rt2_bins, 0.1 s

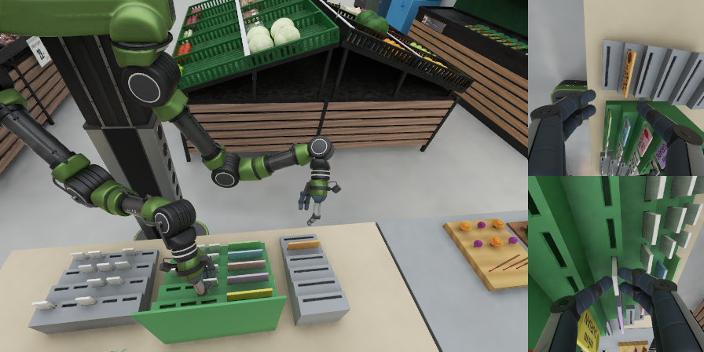R 480 350 1008, 0 26 -97, -100 -2 0, 8, tips 0 -13 145, 12 12 147, -12 12 146. L 279 681 1017, 17 -17 -97, 99 5 17, 56, tips 0 37 145, 12 -36 147, -12 -35 146. Base. Camera 763 442 1730, -68 11 -72, 10 99 5

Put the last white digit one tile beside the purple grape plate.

0 127 121 133 128 128 128 221 128 127 128 128 129 128 128 129 128 128 128 128 128 128 128 142 128 128 128 128 128 128 128 128 128 128 128 128
